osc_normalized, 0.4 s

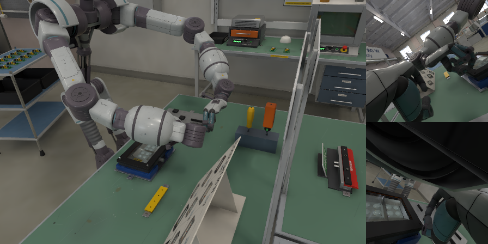R 640 -177 880, -42 31 -85, -70 49 52, 0, tips 25 47 133, 28 66 136, 9 56 79. L 796 -102 903, 10 -56 -83, -14 81 -57, 5, tips 24 -40 133, 27 -76 135, 9 -55 93. Base. Camera 1210 -996 1550, -44 73 -51, 87 50 -3

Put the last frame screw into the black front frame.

[-0.003, 0.001, -0.037, 0.000, 0.001, 0.122, 1.00, 0.000, 0.000, 0.000, 0.000, 0.000, 0.000, 0.000, 0.000, 0.000, 0.003, -0.003, -0.002, -0.001, 0.001, -0.006, 0.93, 0.000, 0.000, 0.000, 0.000, 0.000, 0.000, 0.000, 0.000, 0.000, 0.000, 0.000, 0.000]
